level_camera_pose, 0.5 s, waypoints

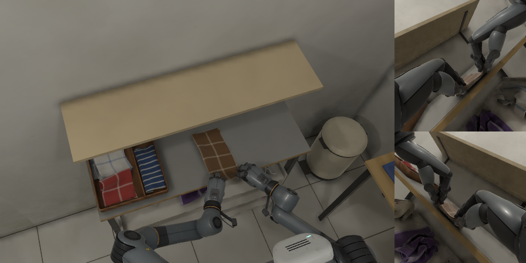R 211 1472 611, -50 74 45, -55 -67 50, 0, tips 16 39 125, 24 51 125, 6 52 126, -13 48 121. L 127 1473 585, 8 75 66, -11 66 -74, 0, tips 16 -39 125, 24 -53 126, 6 -55 127, -13 -48 121. Base. Camera 1501, 2 88 48, 100 -3 0
R553868403450574545445433550000t500500500i500500500m500500500r500500500 L532868396508575566489566426000t500500500i500500500m500500500r500500500 B500500500

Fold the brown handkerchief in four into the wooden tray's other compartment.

R552857403450575544445433550000t504525490i499485494m500493497 L532857397508575566489566426000t503473490i499516494m500510495r499499500
